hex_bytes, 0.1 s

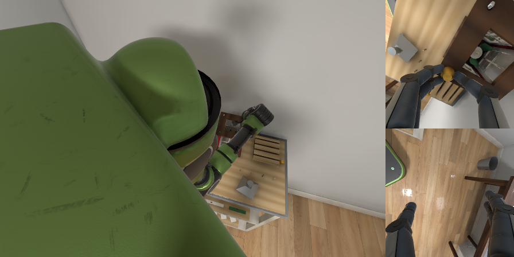R 404 887 -250, 43 90 2, 90 -43 3, 126, tips 0 -75 146, 12 74 147, -12 74 147. L 268 787 521, 0 100 -5, -15 5 99, 17, tips 0 16 145, 12 -19 147, -12 -17 146. Base. Head 68 55. Camera 998, 0 82 58, 100 0 0

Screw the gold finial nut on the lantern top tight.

8008008008008008000008008008008008008008008008007F37F7801801807947FBB80081680A8007EF809800800800800800800800800
